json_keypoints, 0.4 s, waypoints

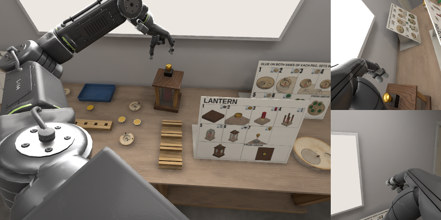R 509 -215 745, 37 69 -62, 92 -19 33, 81, tips 13 -10 103, 18 89 104, 3 89 105, -11 90 102, -24 88 86. L 518 392 391, -1 -1 -100, -93 37 0, 70, tips 13 3 105, 20 -80 106, 5 -81 105, -8 -34 55, -18 -33 50. Base. Head 39 51. Camera 113 48 706, 49 39 -78, 62 -78 0
{"right": {"points": [465.0, -298.0, 819.6, 462.6, -205.1, 728.5, 555.5, -224.4, 761.9], "thumb": [12.6, -10.3, 103.3], "index": [17.7, 89.0, 104.3], "middle": [3.3, 89.5, 105.3], "ring": [-10.5, 89.9, 102.2], "little": [-23.6, 87.9, 85.8]}, "left": {"points": [519.0, 392.4, 511.3, 476.1, 408.3, 391.5, 560.1, 375.1, 391.1], "thumb": [12.5, 2.6, 104.8], "index": [20.3, -80.0, 105.6], "middle": [5.2, -80.7, 105.2], "ring": [-8.3, -33.9, 55.2], "little": [-17.7, -32.8, 49.9]}, "base": [0.0, 0.0, 0.000], "head": [0.675, 0.886]}

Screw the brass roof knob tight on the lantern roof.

{"done": true}
